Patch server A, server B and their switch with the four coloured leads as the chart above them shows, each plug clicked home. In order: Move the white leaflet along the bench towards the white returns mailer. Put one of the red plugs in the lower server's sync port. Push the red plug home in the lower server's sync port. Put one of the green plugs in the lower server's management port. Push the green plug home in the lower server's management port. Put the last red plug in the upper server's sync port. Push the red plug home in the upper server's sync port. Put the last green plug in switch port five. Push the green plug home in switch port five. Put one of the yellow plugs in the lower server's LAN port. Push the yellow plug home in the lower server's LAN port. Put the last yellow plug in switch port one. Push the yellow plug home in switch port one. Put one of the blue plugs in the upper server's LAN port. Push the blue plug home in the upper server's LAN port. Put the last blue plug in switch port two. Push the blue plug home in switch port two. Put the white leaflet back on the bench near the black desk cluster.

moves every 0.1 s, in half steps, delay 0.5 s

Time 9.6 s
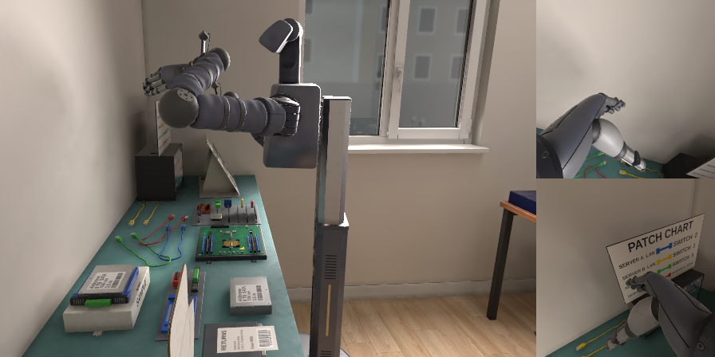C515 R412558691447562443421489561096t515488623i521606624m504606625r487607622l472604602e510589725 L419517588452552571585508552096t515512623i521394624m504394625r487393622l472396602e450526495

hold
R501498499500496500500
R505498493500492503500
R508496488500486506500
R509494483500480506500
R512492478500474508500
R515492475500468508500
R514492474498466510500
R514490474498466510500
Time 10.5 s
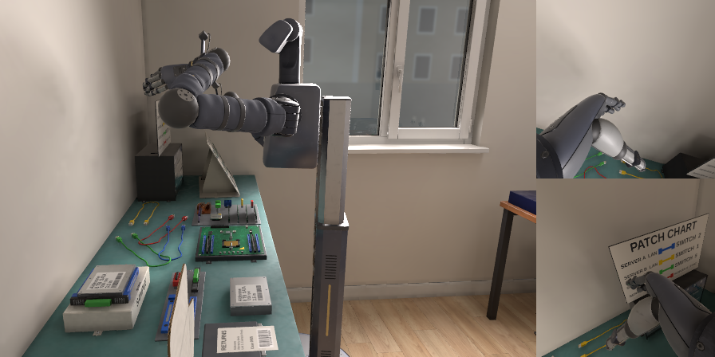C515 R413558690449562440419488557096t515488623i521606624m504606625r487607622l472604602e511589725 L419517588452552571585508552096t515512623i521394624m504394625r487393622l472396602e450526495

R515490472498466510500
R515490472495466510500
R512490475495468510500
R511492476497474508500
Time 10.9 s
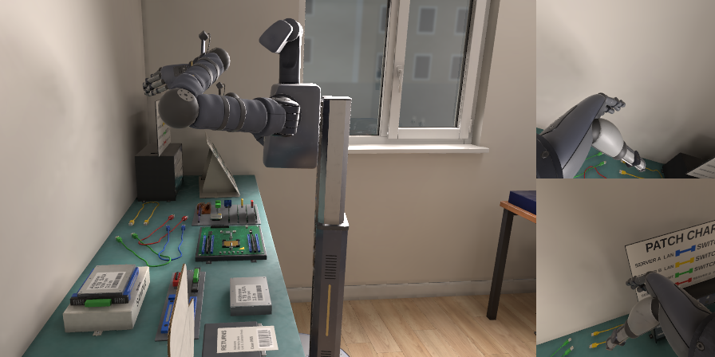C515 R416556684460558429409482536096t515488623i521606624m504606625r487607622l472604602e513590725 L419517588452552571585508552096t515512623i521394624m504394625r487393622l472396602e450526495

R509494481497480506500e483508491
R506496486497484503500
R505496490497488503500
R505498493499492501500
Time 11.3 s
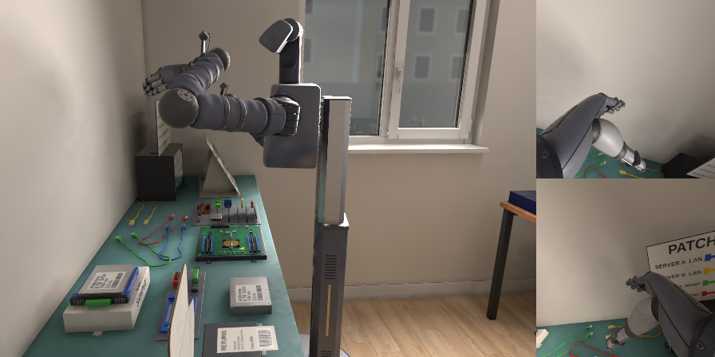C515 R420554679474555420404476515096t515488623i521606624m504606625r487607622l472604602e512591724 L419517588452552571585508552096t515512623i521394624m504394625r487393622l472396602e450526495

R503498497499494501500
R501500499
hold
hold
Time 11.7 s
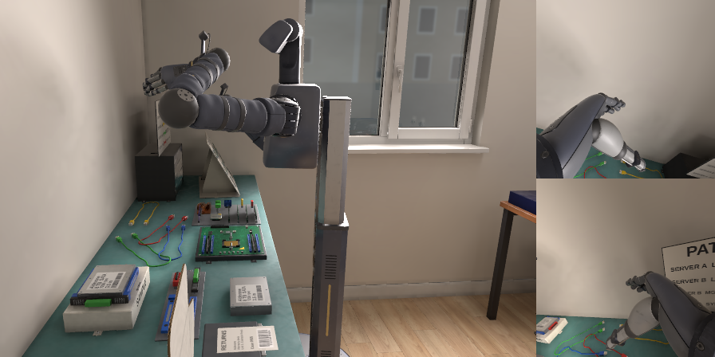C515 R422553674484552416404472501096t515488623i521606624m504606625r487607622l472604602e509592723 L419517588452552571585508552096t515512623i521394624m504394625r487393622l472396602e450526495

hold
R500494500 L500494500
R500482500e499482501 L500482500e500482500
R500468500e500466500 L500468500e500468500
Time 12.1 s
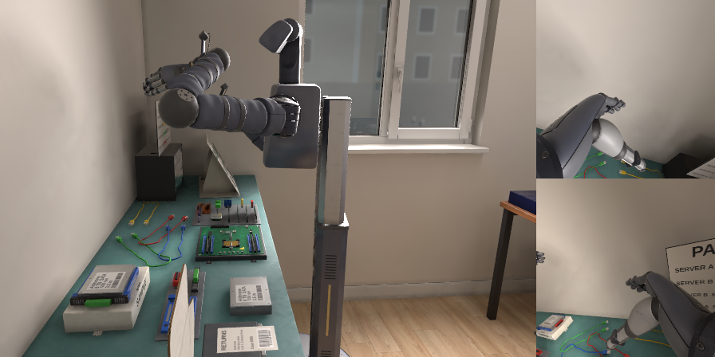C515 R422553674486551415404471498096t515488623i521606624m504606625r487607622l472604602e508593722 L419517588452552571585508552096t515512623i521394624m504394625r487393622l472396602e450526495

R500454500e499456501 L501456499e500458500
R501448499e496452504 L503450500e499454501
R501452499e497454503 L501452499e499454501
R500460500e500460500 L500460500e500458500
R500462500e500462500 L500462500e500460500
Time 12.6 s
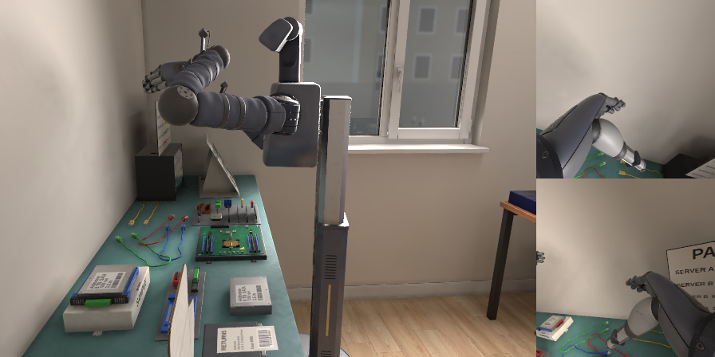C515 R422550674486551415404471498096t515488623i521606624m504606625r487607622l472604602e508591723 L418514588452552571585508552096t515512623i521394624m504394625r487393622l472396602e450525496

R500462500e500462500 L500462500e500462500
R500462500e500462500 L500462500e500462500
R500464500e500464497 L500464500e500464500
R500474500e505468493 L500474500e500468497
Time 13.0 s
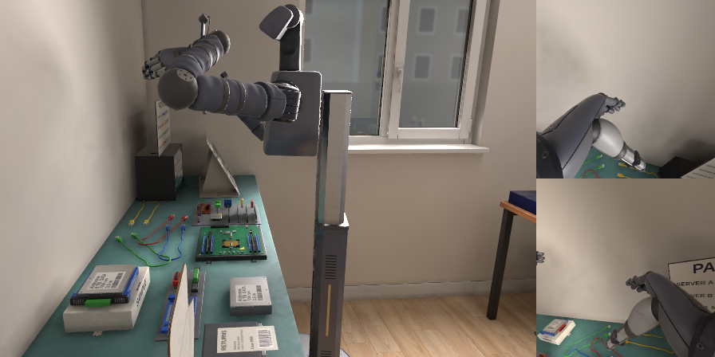C515 R422538674486551415404471498096t515488623i521606624m504606625r487607622l472604602e507579723 L419502588452552570585508552096t515512623i521394624m504394625r487393622l472396602e450513496

R500488500e506482495 L500488500
hold
hold
hold
